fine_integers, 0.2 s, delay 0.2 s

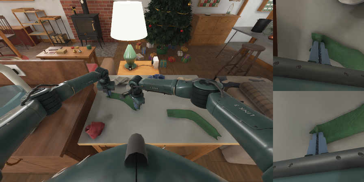R 508 1 775, 0 0 -100, 82 57 0, 3. L 621 201 776, 13 0 -99, 0 -100 0, 4. Base. Head 0 45. Camera 110 0 1320, 71 0 -71, 0 -100 0
50792,82,77546,-14605,-27811,18,338,62070,20106,77603,-31321,-45,-2072,395,0,0,0,-7,7864

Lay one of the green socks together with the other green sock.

50885,-107,82656,-14594,-27801,46,366,61713,19100,82487,-31326,-50,-2080,382,1,-3,-1,-7,7867
